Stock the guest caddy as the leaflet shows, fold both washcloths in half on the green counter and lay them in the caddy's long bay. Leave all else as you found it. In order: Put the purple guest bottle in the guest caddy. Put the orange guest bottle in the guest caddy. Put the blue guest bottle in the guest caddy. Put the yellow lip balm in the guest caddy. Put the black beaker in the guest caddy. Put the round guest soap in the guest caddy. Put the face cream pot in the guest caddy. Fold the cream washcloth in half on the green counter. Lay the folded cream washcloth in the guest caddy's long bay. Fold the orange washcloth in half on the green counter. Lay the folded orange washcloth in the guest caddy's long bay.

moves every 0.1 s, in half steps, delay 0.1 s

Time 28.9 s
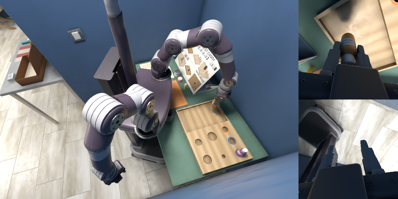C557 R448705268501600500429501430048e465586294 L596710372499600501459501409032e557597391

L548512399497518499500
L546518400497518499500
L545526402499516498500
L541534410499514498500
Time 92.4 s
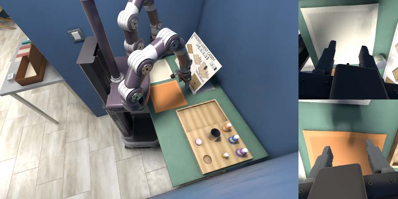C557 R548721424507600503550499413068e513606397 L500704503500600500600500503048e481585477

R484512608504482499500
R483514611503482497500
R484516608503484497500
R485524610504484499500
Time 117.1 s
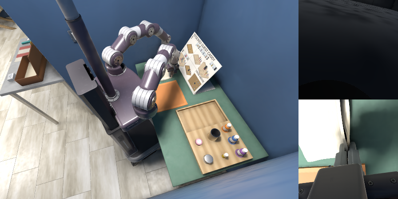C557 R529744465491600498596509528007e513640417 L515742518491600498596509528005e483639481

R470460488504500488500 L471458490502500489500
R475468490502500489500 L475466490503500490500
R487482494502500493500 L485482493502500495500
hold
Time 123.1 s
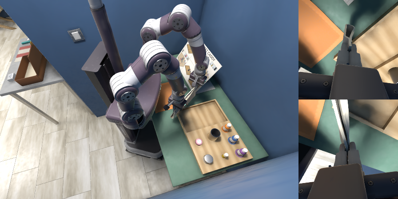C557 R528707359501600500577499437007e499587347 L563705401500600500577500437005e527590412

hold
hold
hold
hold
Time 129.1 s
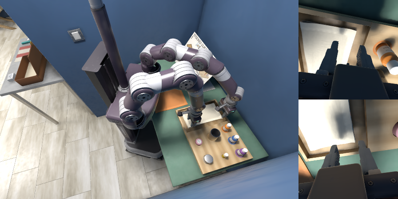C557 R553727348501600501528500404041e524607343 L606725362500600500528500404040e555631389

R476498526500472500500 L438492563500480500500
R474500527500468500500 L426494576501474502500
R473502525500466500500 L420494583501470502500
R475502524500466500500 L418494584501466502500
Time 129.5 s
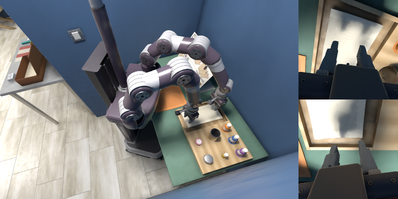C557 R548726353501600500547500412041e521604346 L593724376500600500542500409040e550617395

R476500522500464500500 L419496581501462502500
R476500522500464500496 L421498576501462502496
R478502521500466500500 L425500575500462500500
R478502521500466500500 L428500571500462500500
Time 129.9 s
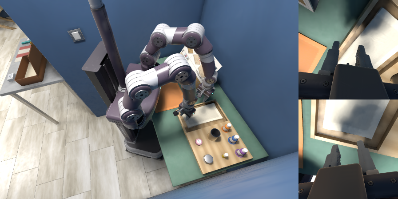C557 R543727358501600500569500427037e519604350 L576723392500600500565500424036e544607404

R478502521500466500500 L429502569501460502500
R478504521500466500496 L431504568501460502496
R478504521500466500500 L434508565503462501500
R478506521500464500500 L434510565503462501500
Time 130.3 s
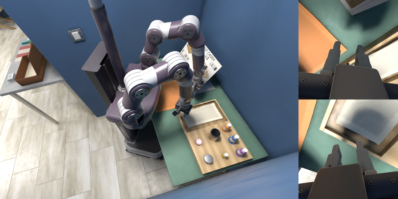C557 R539728362501600500585499447033e518604353 L562724407500600499584499445032e539602412

R476508522500466500500 L437514561500462500500
R476512522500468500500 L440520558500464500500
R481516518500472500500 L453530545501470502500
R485518512500478500500 L467534531501478502500
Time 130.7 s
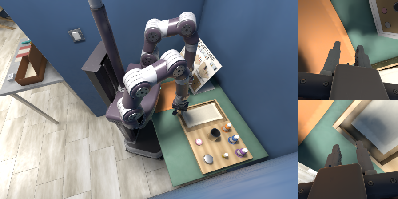C557 R535730367501600500595499469033e516605358 L549728420500600500595500469032e537602420

R491512503 L484522514
Re501504504 Le482508504
R497498499502500499500
hold
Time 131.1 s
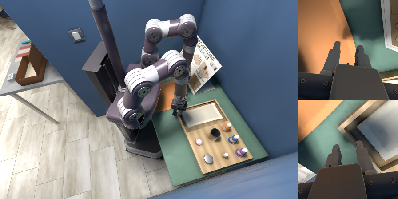C557 R533732368500600500597500476033e517607360 L547733423500600500597500476032e538606423

hold
B499500501
L499498498500498500500 B496497508
L497498499 B489493521
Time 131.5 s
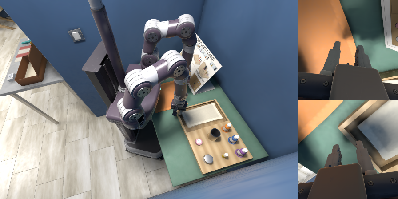C557 R533732368500600500597500476033e517607360 L547732423499600500597501476032e537606423

B481487536
R493496498499500498500 B474482549
B468478561
B464475569
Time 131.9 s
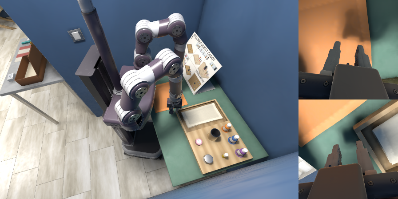C557 R525732372501600500599499488033e510607362 L531732428499600500599501488032e524606427

R499500498 B462473574
B462473575
B464474572
B467476566
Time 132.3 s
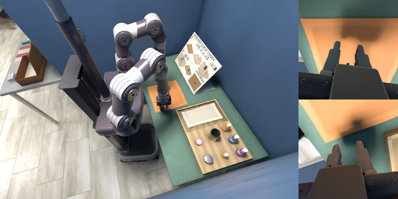C557 R507732378501600500600499509033e496607364 L502732434500600500600500510032e496606431

B471479557
B477484545
B484489531
B492495516
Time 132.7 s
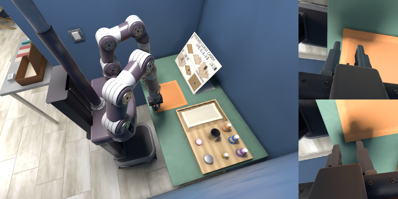C557 R495732379501600501597499525033e485607364 L481732433500600500597500525032e474606430

hold
hold
hold
hold
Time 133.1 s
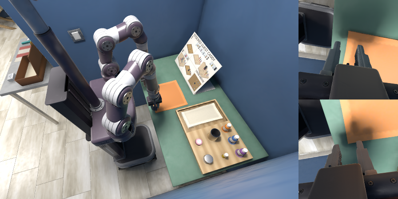C557 R494732380501600500597499526033e483607364 L479732434500600500596500527032e470606429

hold
R504524499 L503522503
R511550502 L510546509e539544524
R511558502 L510552511e547548530
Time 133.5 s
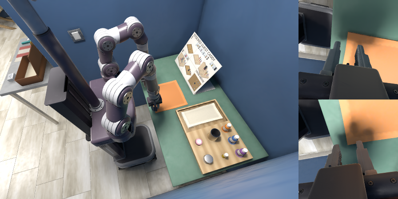C557 R494736379501600500597499526033e484609365 L480736434500600500596500527032e471608430

R507550502 L505546507e539544524
R500538500 L500534500
R497524497 L497522497
R497512497 L497510497
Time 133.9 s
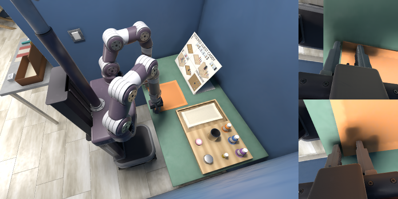C557 R496746380500600500597499526033e488619369 L481745436499600500596501527032e479617435

hold
hold
hold
R499504498498500501468 L499504498499500503468
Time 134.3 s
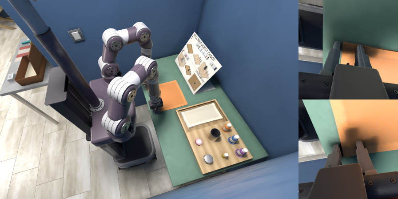C557 R496746380501600501597498526033e488620369 L481745436500600500596500527032e480618435

R502504499 L504504499
R503504497 L501504497
R500504496 L499504498
R503504497 L501504497
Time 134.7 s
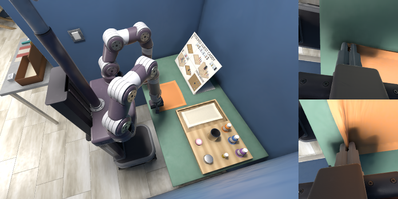C557 R497746381501600501597498526005e488620369 L482745436500600500596500527005e480618435

R505504496 L504504499
hold
L504504499
hold
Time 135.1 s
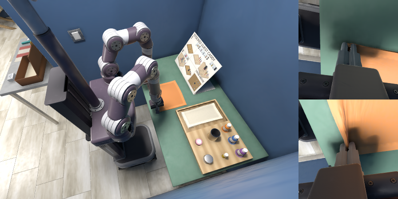C557 R497746381501600500597499526005e489620369 L482745436499600499596501527004e480619435

hold
R510482498 L509482501
R517458500 L516458503
R522440502 L523440504
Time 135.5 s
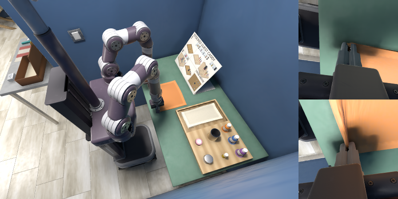C557 R499743381501600500597499526005e488619368 L484743437499600500596501527004e480617435

R525434504 L525434506
R532430507500500500500 L535432508
R542432510 L543436512500500500500
R555442512 L557442515
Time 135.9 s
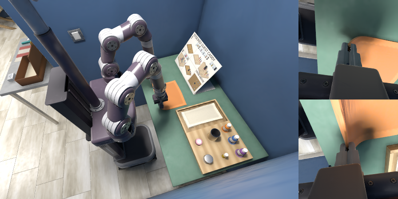C557 R505729383501600501597499526005e488608363 L490729438500600499596500527004e475606432

R568454516 L566452518
R575472517 L573472520
R580490520 L580492521502500499500
R578510520 L580510520
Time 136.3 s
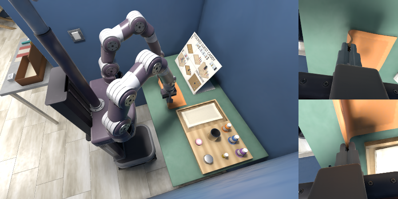C557 R520721387500600500597500526005e492605359 L505721442499600499596501526004e476601430

R577522518 L578524520
R570538517 L569540519
R561550516 L559552516
R551562511 L550560514
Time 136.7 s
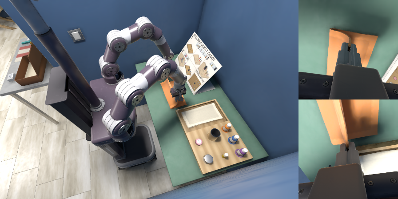C557 R536728391500600500597500526005e501614361 L521727447499600499596501526004e485610432

R540564509 L538564510
R527558505 L525558506
R516546503 L516546503
R504526500 L507524502
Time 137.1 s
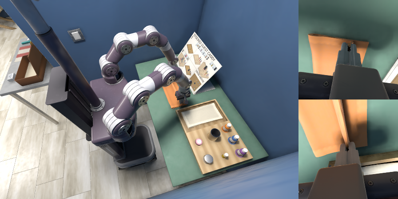C557 R544740393500600500597500526005e508628364 L529740449499600499596501526004e492624434

hold
hold
hold
R502498499500500500531 L500500500500500500532
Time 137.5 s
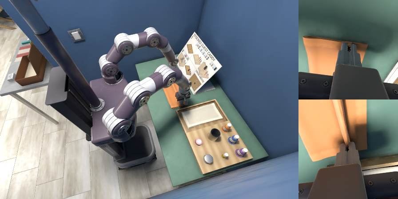C557 R544742393501600500597499526005e509631364 L529742449500600500596500526004e493627435

R504494499 L502496499
R506486500 L504488500
R507476502 L507476502501500502500
R514464503500500504500 L514464503500500506500
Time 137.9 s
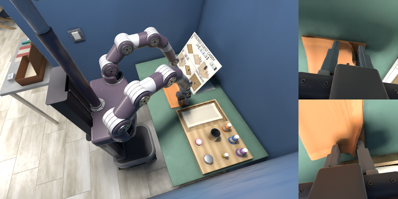C557 R545741394501600500597499526036e509631364 L530740450500600499596500526036e493626435

R520458503497500510500 L520460503499500509500
R515472501499500509500 L516472503498500507500
hold
R497498499
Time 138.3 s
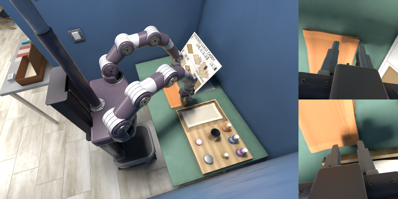C557 R549734394496600500597504526036e510629363 L534734450495600499596505526036e494624434

hold
hold
hold
R509522501498498505500 L505520502500498504500
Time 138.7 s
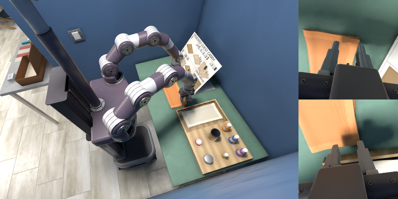C557 R549734395496600500597504526036e510629363 L534734450495600498596505526036e494625434

R514542503496498508500 L510538505499498509500
R512550504498498507500 L510544503498498507500
R507542502 L504538500499498503500
R499532498 L499528498
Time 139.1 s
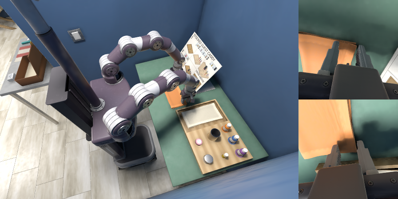C557 R551742396491600498596509527036e513639364 L536742451490599497596510527036e497632435

R497522497 L497520497
R497512497500500500500
L497508497
hold
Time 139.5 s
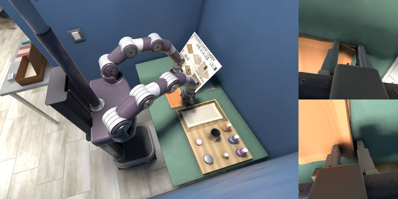C557 R551746396491600498596509527035e514644365 L536745451490599497596510528036e498636436

hold
R497506497500500500465 L495506498500500500463
R494506496 L494504496
R492504496 L494504496
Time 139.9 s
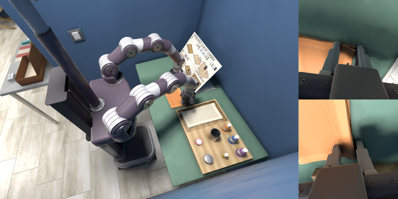C557 R551746395490599498596510527019e514644365 L535745451489599497595511528021e498637436

R497508497 L495510498
R494508496 L492508496
hold
R492508496 L490508497
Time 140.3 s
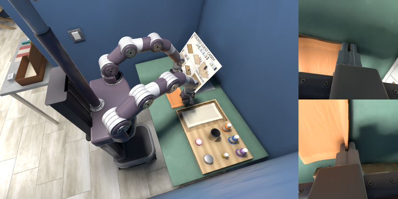C557 R550745395491600498596509527005e514643365 L535744451491600497596510528004e497636436

hold
hold
R487492494 L487492494
R482476492499500498500 L480476492500500500500
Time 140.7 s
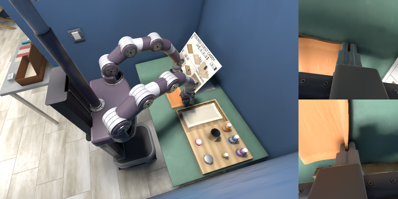C557 R550745395492600498596509527005e513642365 L535744451491600497596509528004e497635436

R475462490500500494500 L473462491502500495500
R471456490503500490500 L471456490503500490500
R469460490504500488500 L471460490502500489500
R473470491503500490500 L476468492503500490500
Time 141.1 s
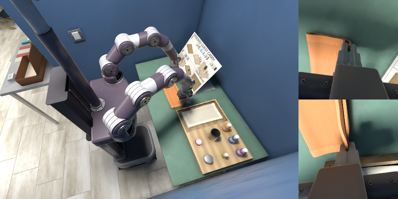C557 R545738394497600500596503527005e510632364 L530737450496600499596504528004e494626435

R485482493502500495500 L485482495502502493500
hold
R499500498500500500500 L499498498500500500500
hold
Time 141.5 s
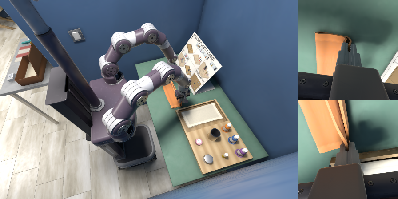C557 R542735393500600501596499527005e507625363 L527734449500600500596500527004e490620434

hold
hold
hold
R499498498
